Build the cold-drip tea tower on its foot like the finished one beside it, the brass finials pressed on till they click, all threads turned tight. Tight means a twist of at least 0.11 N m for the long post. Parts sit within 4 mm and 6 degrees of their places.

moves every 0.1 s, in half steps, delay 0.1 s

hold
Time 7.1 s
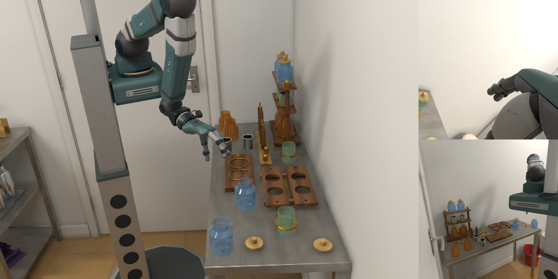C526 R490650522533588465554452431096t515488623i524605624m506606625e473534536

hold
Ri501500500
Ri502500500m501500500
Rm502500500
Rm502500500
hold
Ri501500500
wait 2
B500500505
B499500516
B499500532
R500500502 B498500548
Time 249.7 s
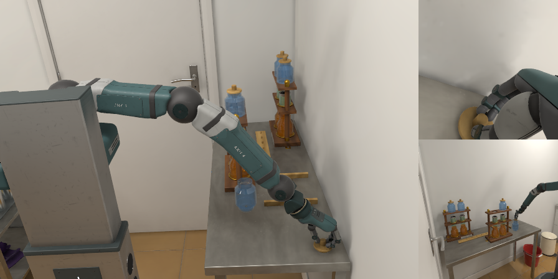C526 R566708481508598516591500459014t515532625i524560626m506562625e473595493

Rm500495500
R500500500m500495500
Rm500501500
Rt500505499i500497499m500500499
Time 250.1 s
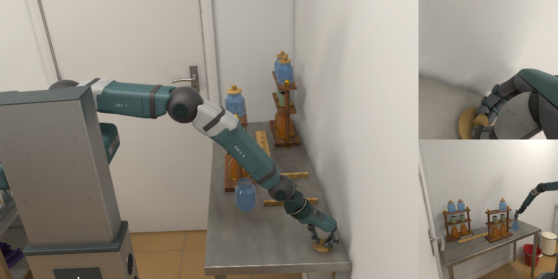C526 R566708481508598516591500459012t515531624i524559625m506557626e473595493

Rt500509498i499496499m500498498
R497490504t501509498i499495499m500496498
R493474507
R478456523500498500500
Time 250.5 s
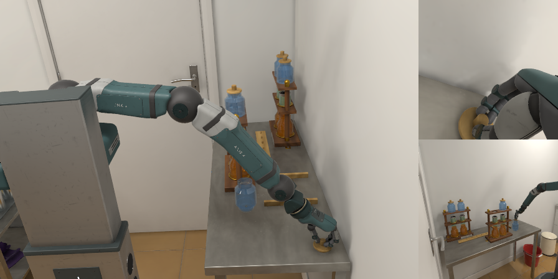C526 R565707482508598516591500459010t515533624i524559625m506558625e473594493

R456446548500494500500
R439442567500492500500t501508498i499495498
R431446578500490502500t501509498
R426448584500488502500
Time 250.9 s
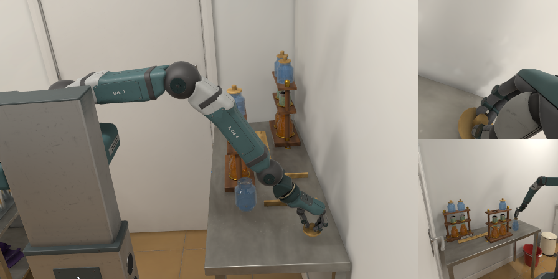C526 R555695493508598517593499463010t515533624i524558625m506557625e471571499

R426450586500486502500
R426452586500486502500
R426452586500486502500
R426452586500484502500
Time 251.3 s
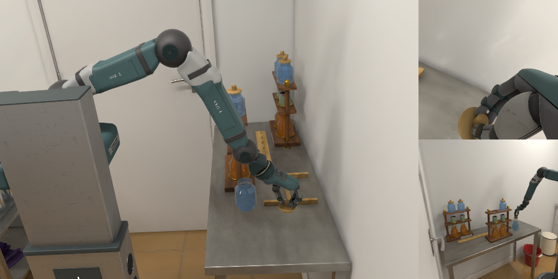C526 R539684510506598517596499473010t515533624i524559625m506557625e466553508

R424454587500482502500
R423462589500482502500
R423476591502482502500
R433492581502482502500
